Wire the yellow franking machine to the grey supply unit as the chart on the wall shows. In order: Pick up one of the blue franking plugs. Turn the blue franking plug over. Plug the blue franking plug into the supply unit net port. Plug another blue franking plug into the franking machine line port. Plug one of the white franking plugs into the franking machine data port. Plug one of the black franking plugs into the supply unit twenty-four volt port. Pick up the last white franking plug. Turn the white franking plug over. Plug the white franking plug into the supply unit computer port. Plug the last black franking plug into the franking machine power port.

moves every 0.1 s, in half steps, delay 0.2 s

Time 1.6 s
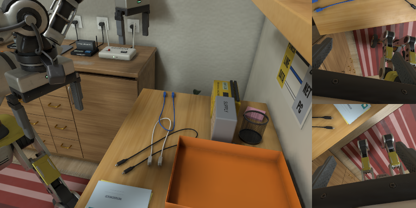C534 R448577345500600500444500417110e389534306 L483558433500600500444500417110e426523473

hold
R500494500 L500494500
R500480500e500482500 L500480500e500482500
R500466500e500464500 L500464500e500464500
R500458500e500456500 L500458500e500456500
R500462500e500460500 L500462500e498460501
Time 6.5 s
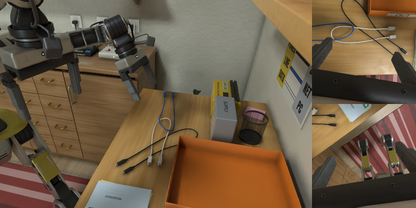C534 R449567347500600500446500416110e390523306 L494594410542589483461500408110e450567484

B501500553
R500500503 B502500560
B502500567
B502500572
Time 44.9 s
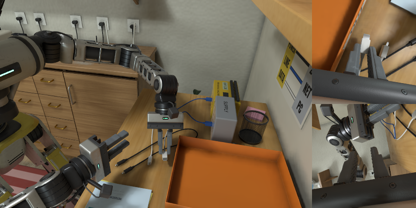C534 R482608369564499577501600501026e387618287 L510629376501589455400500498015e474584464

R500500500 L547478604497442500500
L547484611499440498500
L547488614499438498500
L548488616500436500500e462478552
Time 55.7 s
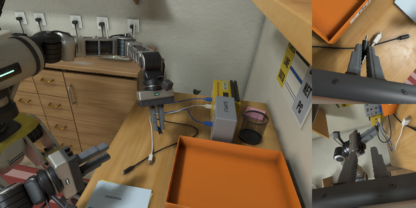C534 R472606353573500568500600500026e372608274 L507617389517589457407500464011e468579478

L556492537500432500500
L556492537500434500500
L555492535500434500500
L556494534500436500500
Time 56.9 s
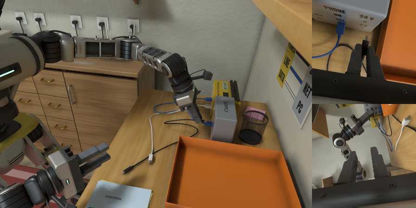C534 R472606353574500568500600500026e372608274 L540619403546588489478499402011e474578468

L500500500
L506500501500498500500
L510500502
L510500502
L508498501
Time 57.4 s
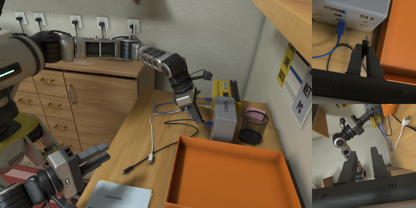C534 R472606353574500568500600500026e372608274 L541619403546588490479499402011e474578468

L510498502
L511500501501500502500
L511500501
L510500502
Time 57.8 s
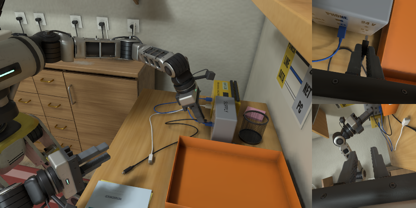C534 R472606353574500568500600500026e372608274 L543619404546588490479499402011e475578467

L510500502
L510500500500498500500
L510498497
L510498497
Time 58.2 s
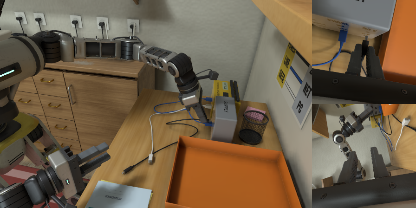C534 R472606353574500568500600500026e372608274 L545619404545589490479500402011e475578465

L510500500
L512500498
L514500499
L516500497
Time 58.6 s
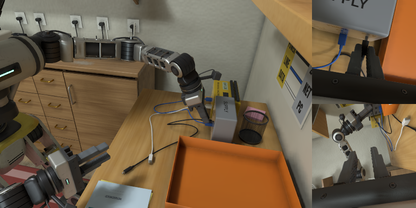C534 R472606353573500568500600500026e372608274 L547619403545589491480500402011e476578463

L519500498
L520500496
hold
hold
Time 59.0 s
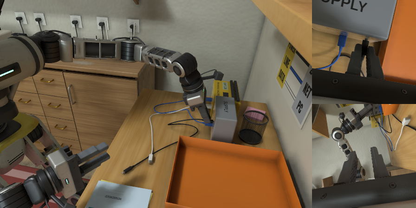C534 R471606353573500568500600500026e372608274 L548619403544589491480500402011e477577462

hold
L507500499
L503500500499500496515
hold
hold
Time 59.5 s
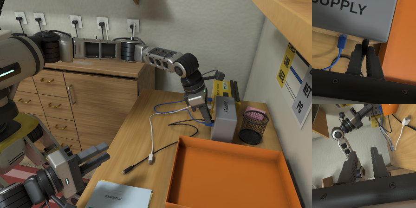C534 R471606353574500568500600500026e372608274 L549619403544589491480500402011e477577461

hold
hold
hold
hold
L488478502
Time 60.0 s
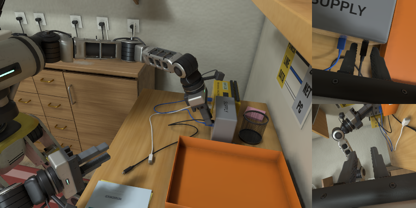C534 R472606353574500568500600500026e372608274 L549619403545589491480500402026e477578462

L475458505
L461454509
L451466509500502500500
L446482503500510500500
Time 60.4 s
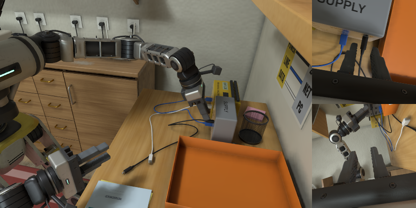C534 R472606353573500568500600500026e372608274 L545613404545589491480500402026e476576464

L442498493500522500500
L444508479501540502500e484498531
L446512466501554502500e488498523
L449512459501560502500
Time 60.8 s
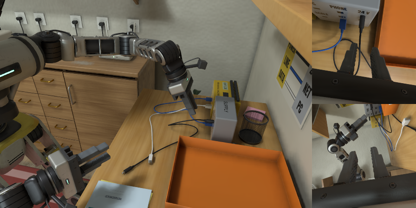C534 R472606353573500568500600500026e372608274 L533610403544588485468500405026e473575471

L444514458501564502500
L443512456498566501500
L442510457498566501500
L443512459500566500500
